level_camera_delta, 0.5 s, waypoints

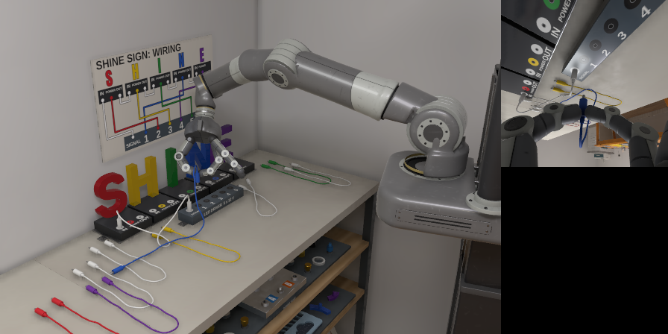R -159 667 1495, -9 82 -56, 99 2 -12, 4, tips 0 -17 159, 30 126 155, 0 11 162, -30 128 153. Base. Camera 804, 0 40 92, 100 1 0

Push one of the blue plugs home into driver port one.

R498565513500500501496t500525482i500499501m500463467r500500499 B500500500
